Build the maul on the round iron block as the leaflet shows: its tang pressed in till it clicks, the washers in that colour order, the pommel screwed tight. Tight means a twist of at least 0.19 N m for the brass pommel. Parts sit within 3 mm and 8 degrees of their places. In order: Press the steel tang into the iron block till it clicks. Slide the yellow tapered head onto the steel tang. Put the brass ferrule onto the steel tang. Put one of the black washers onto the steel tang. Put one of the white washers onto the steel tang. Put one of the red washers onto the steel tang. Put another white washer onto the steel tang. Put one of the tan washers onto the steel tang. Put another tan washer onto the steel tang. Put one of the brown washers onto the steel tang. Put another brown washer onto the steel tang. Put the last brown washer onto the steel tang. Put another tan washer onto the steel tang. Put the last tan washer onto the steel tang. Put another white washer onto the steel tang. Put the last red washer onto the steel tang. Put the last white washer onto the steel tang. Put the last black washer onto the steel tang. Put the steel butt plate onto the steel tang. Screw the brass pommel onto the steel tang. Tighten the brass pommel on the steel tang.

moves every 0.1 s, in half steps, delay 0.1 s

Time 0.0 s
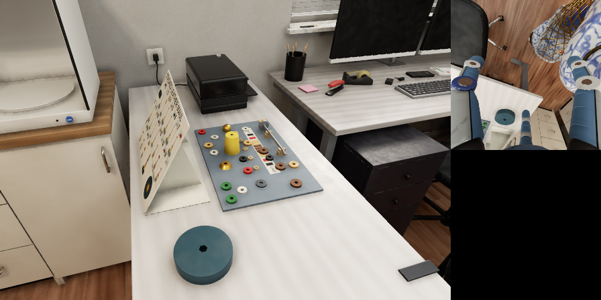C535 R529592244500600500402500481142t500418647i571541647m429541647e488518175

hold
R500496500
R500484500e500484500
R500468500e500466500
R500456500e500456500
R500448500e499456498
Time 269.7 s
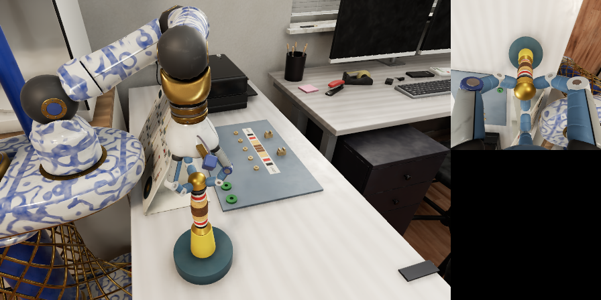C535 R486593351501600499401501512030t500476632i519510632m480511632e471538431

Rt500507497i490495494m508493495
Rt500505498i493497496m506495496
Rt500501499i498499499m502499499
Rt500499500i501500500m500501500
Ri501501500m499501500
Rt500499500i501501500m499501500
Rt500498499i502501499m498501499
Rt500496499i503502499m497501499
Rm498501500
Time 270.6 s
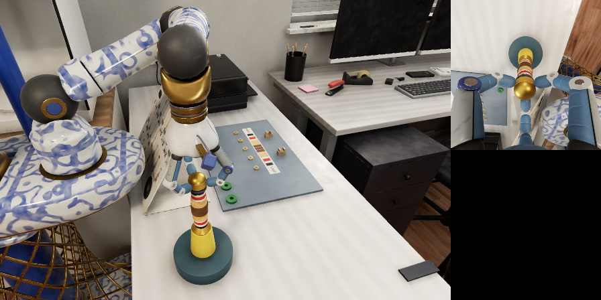C535 R486593352500600500401500511036t500472632i522512632m478512632e471538431

Rt500499500i502502500m498501500
Rt500501501
R500500500500490500500i501501501
R500500500500452500500m500501500
R500500500500414500500e485468500
R498500501500396500500
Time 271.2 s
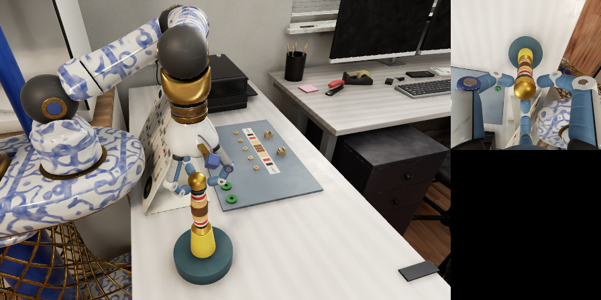C535 R486593352500600500400500497041t500471633i525514633m475514632e470536431

R500500500500392500500e481460497
R500500500500390500500
R500498500500390500500e478458493
R500498500500392500500
R500500500500392500500e475456490
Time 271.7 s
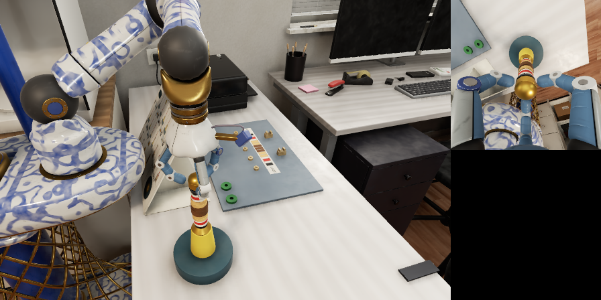C535 R486593352500600500446500416041t500471633i525514633m476514632e465525430

R500500500499392498500
R500500500499392498500e469456485
R500498500500390500500
R500498500500390500500e470456479
R500498500500392500500
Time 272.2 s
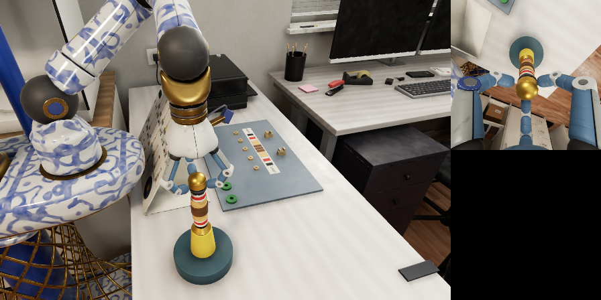C535 R486593352500600500541500409041t500471633i525514633m476514632e457513426

R500500500500392500500e466458474
R500500500500392500500
R500500500499392498500e463460468
R500498500499392498500
R500498500498392501500e466464463
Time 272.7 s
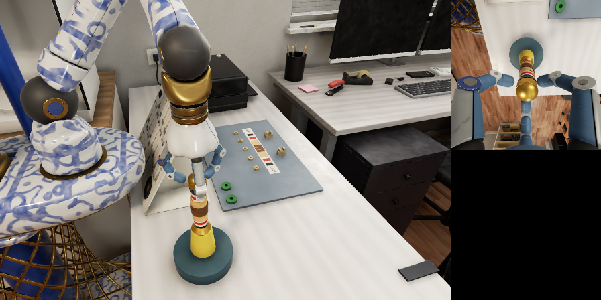C535 R485593352500600500599500483041t500471633i525514633m476514632e448502418

R500498500498390501500
R502500499500390500500e468472463
R500500500500392500500
R500498500500392500500e470480464
R500498500499392498500
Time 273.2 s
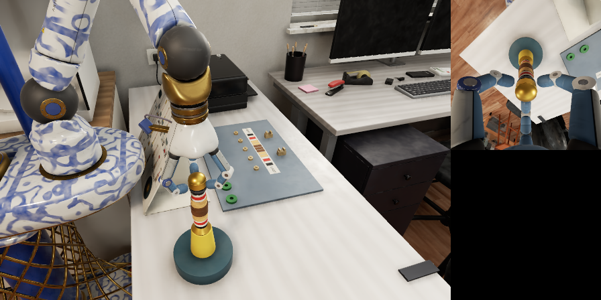C535 R485593352500600500568500574041t500471633i525514633m476514632e439494408

R502498499499392498500
R502498499500392500500e481488474
R500498500498402501500
R500500500500440500500
hold
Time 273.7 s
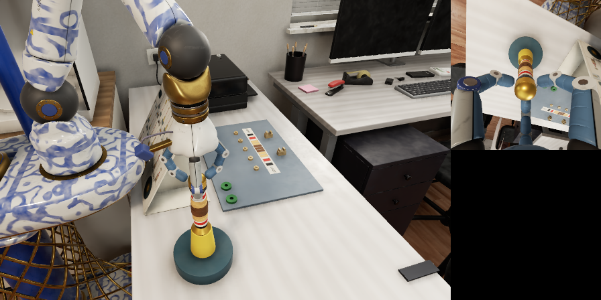C535 R486593352500600500472500596041t500471633i525514633m476514632e432490399

R500500500500498500500
hold
Rt500504500i497498500m502499501
Rt500506500i495497500m504498501
hold
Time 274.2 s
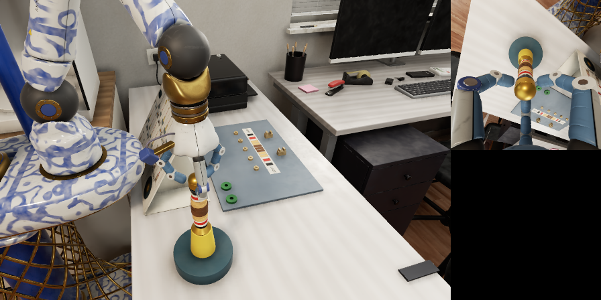C535 R485593352500600500469500595040t500472633i524514633m476514632e432490399

Rt500499500i495497500m505497500
Rt500499499i499500499m501499499
Rt500504497i494497496m506496496
Rt500509495i489494492m512493492
Rt500511494i486492490m515492490
R500498500500510500500t500510495i487493492m514492491
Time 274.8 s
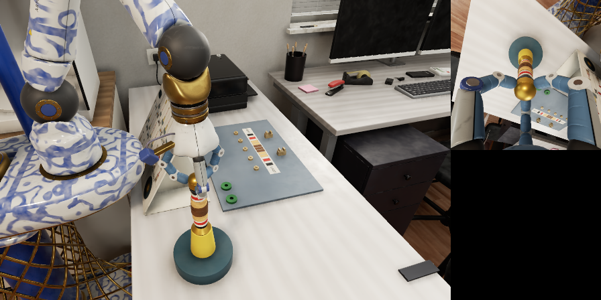C535 R485593352500600500469500595031t500476632i520511632m480512632e432490399

R500498500500548500500
R500498500500586500500e516508523
R498500501500606500500m513491491
R500500500500610500500e526514535
R498500501502610499500
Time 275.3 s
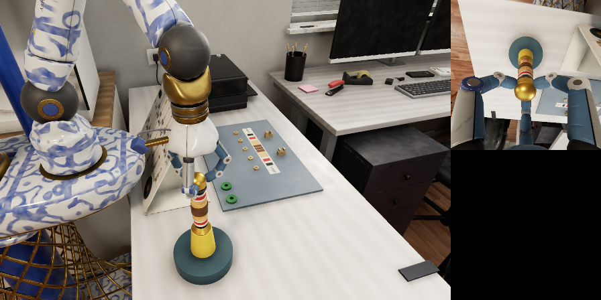C535 R486593352500600500521500598030t500476632i519511632m480512632e435491403

R498500501502608499500e530522538
R498500499501608502500
R498500501501608502500
R498500499500610500500e535532540
R498500499500610500500
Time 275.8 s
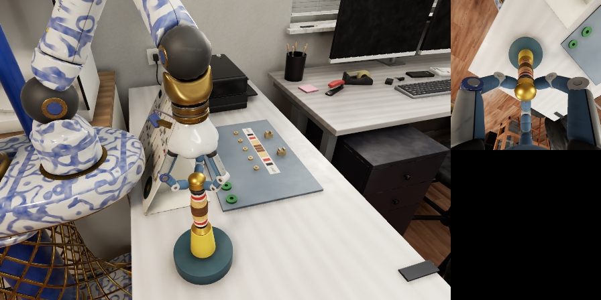C535 R486593352500600500596500527030t500477632i519511632m480512632e445498415

R498500499501608502500e539540539
R496500499502608499500
R496500499500608500500e536544534
R496500499500610500500
R496500499501610502500t500508496i487491491m513490491e536548528
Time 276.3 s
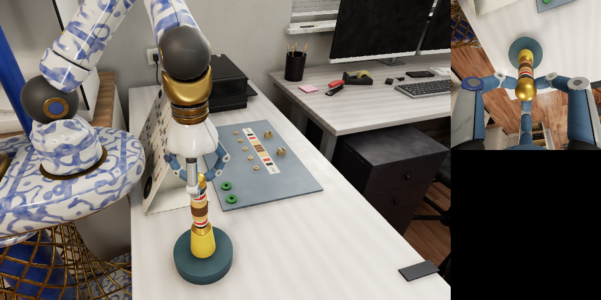C535 R486593352501600500582499442030t500477632i520511632m480513632e452507422

R496500499501610502500
R496500499500608500500e533548522
R494500502500608500500
R496500501500610500500e531548515
R496500501502610501500
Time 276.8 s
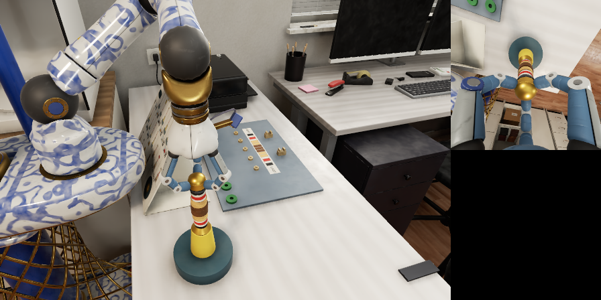C535 R486593351500600499497499400030t500477632i520511632m481512632e461519429

R496500501500608500500e527548509
R496498501500608500500
R496498501500610500500e522546507
R496498501502610501500
R498498501501610502500e521544501
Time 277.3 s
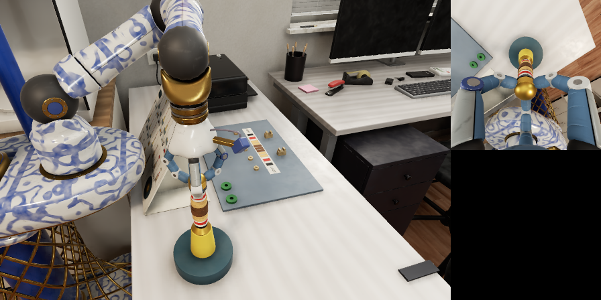C535 R486593351501600499415500448030t500476632i520510632m481512632e468531431

R498498501500598500500i485494491m512491492
R498498501500560500500
hold
R498498501501504502500
hold
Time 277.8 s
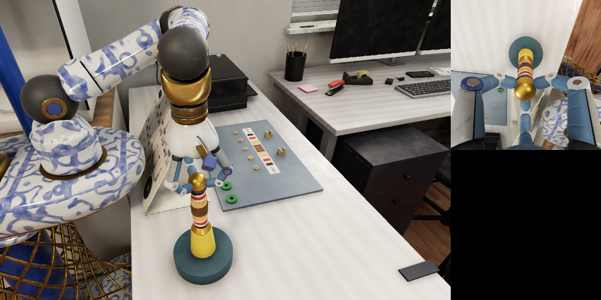C535 R486593351500600500401501511030t500476632i519510632m480511632e471538431

R498498501500500500500
Rt500507496i491495494m509494494
Rt500502499i497498499m503498499
Rt500499500i501500500m500501500
Rt500499500i501501500m499501500
Rt500499500i501501500m499501500
Rt500498499i502501499m498501499
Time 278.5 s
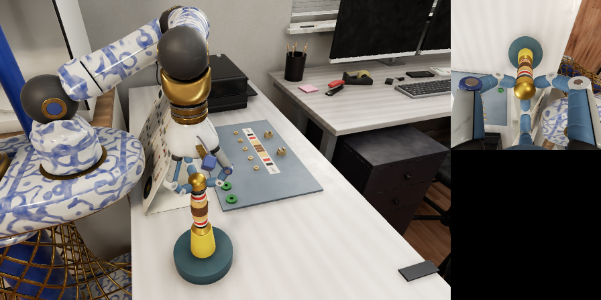C535 R486593351500600500401500512034t500473633i521511633m478512633e471538431

Rt500497499i503502499m497502499
Rm498501500
Rt500499500i502502500m498501500
R500500500t500501501i501501501
R500500500500490500500i501501501m499501500
R500500500500452500500m500501500e494488502
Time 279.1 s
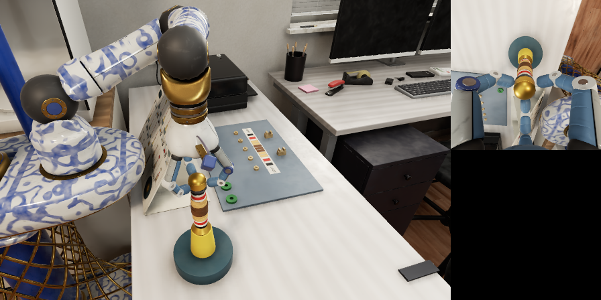C535 R485593352500600500401500511041t500471632i524513632m475513632e471538431

R500500500500414500500
R500500500500394500500e483462498
R500500500500392500500
R500500500500392500500e479458497
R500498500499390498500
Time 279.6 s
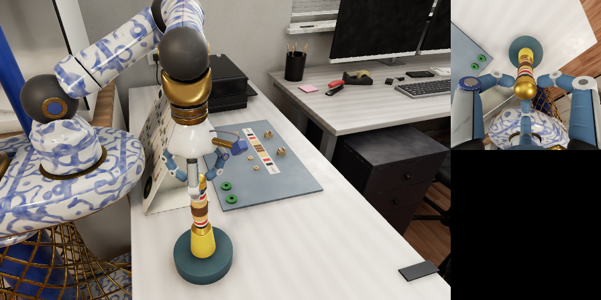C535 R486593352500600500423500436041t500472633i525514633m475514632e467530431

R498498501499390498500e475458492
R498500501500392500500
R500500500500392500500e474458488
R502500499500392500500
R500500500500392500500e471454483
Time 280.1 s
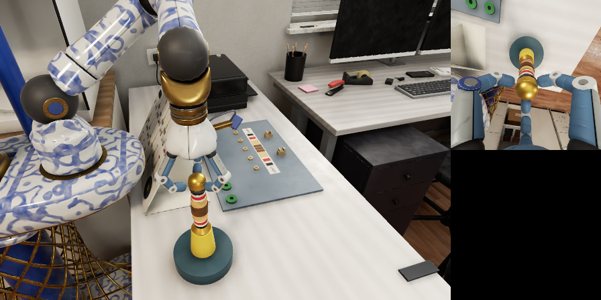C535 R485593352500600500512500401041t500472633i525514633m475514632e461519428

R500498500500390500500
R500498500500390500500e465456478
R500498500499392498500
R500500500499392498500e466458472
R500500500500392500500
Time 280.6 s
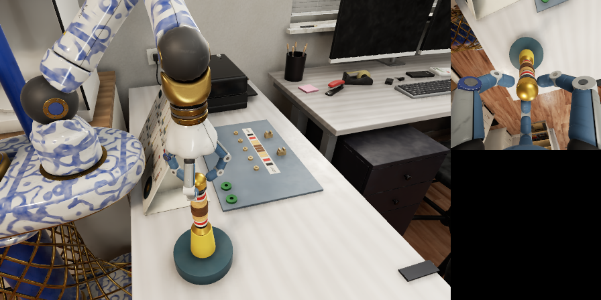C535 R485593352501600500593500464041t500472633i525514633m475514632e450504420

R500500500498392501500e467462467
R500498500498392499500
R500498500500392500500e463468462
R502498499500392500500
R502500499500392500500e470476462
